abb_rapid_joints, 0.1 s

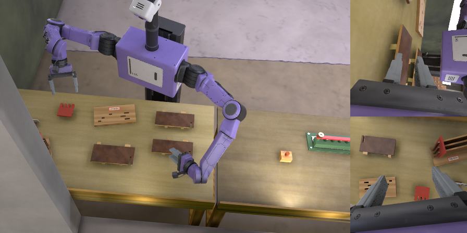R joints 116 84 99 126 75 102 -23, 432 -268 310, 43 29 -85, 61 -79 4, 94. L joints 114 64 31 88 137 105 -90, 397 286 72, -41 -84 -36, -44 -16 88, 29. Torso joints 708. Base. Camera 1199 557 1666, -53 -18 -83, -41 91 6
T_ROB_R: MoveAbsJ [115.5,83.6,99.0,125.8,75.0,102.5,-23.3], vmax, fine, tool0;
T_ROB_R: g_MoveTo 94.0;
T_ROB_L: MoveAbsJ [114.1,63.6,30.8,88.0,137.2,105.3,-90.1], vmax, fine, tool0;
T_ROB_L: g_MoveTo 28.8;
Set_torso [707.9];
Set_base [0.0,0.0,0.0];

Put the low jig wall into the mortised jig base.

T_ROB_L: MoveAbsJ [113.2,63.2,31.0,87.6,137.5,105.1,-90.5], vmax, fine, tool0;
Set_base [-0.2,0.0,0.0];
